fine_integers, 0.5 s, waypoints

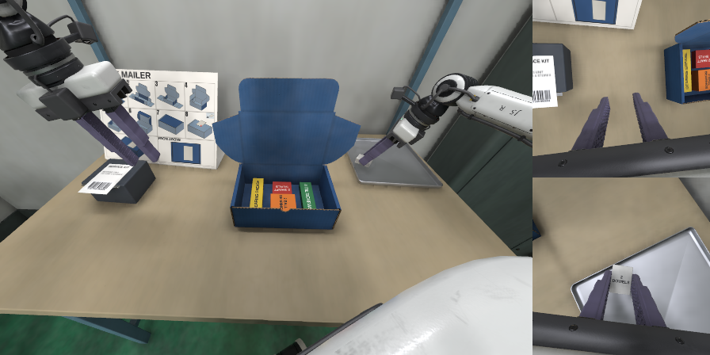R 464 -554 44, 38 18 -91, 42 -91 -1, 33. L 551 60 183, 6 -24 -97, -40 -90 20, 40. Base. Head -25 42. Camera 146 -36 417, 67 -32 -67, -43 -90 0
46438,-55377,4417,-29051,-6416,-6392,3306,55079,6046,18300,28540,-5855,1616,4000,0,0,0,-4418,7346

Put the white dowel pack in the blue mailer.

42953,-50987,13475,-30152,-2730,-6704,0,54606,6943,18713,27675,3491,-937,4000,-1,-2,1,-4396,7347
